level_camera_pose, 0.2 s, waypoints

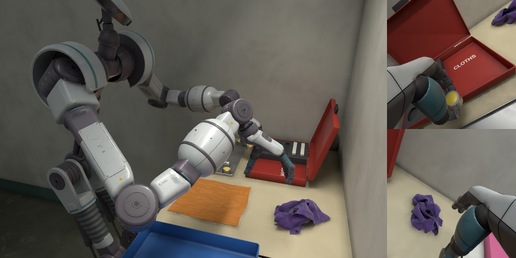R 258 590 1019, 0 100 0, 94 0 -33, 119, tips 21 -14 152, 30 130 154, 6 130 155. L 284 713 1531, 2 100 -1, -95 2 33, 33, tips 21 -30 153, 30 -85 155, 6 -82 154. Base. Camera 802, 0 38 92, 100 0 0
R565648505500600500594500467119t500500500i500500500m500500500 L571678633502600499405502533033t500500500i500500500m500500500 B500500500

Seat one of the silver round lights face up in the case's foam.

L580679638503600499405503532018t502481496i499513497m500505499
